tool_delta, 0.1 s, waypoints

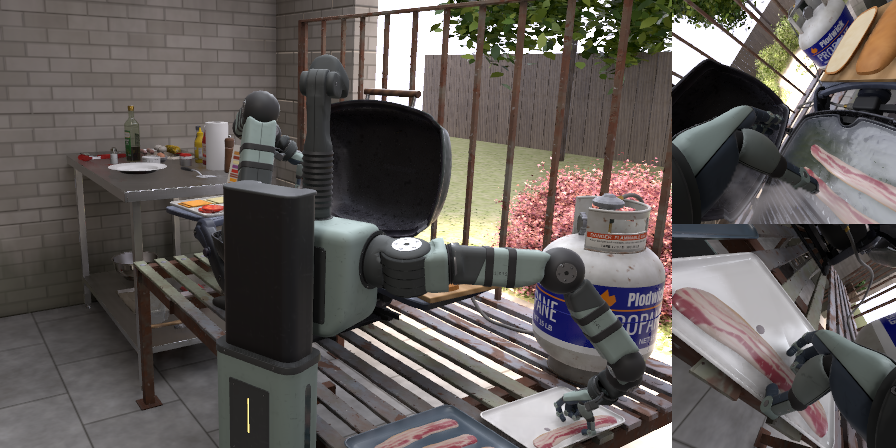R 549 767 1269, 0 100 0, -46 0 89, 31, tips 13 9 91, 13 69 92, 5 36 62, -8 34 55. L -59 330 1801, 17 98 6, -95 18 -26, 81, tips 13 10 103, 18 -89 104, 3 -89 105, -11 -90 102. Base. Camera 772, 1 24 97, 100 -2 0

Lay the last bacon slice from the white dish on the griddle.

R500504501500500499501t500500500i500500500m500500499r500500500 L500500500500500500500 B500500500
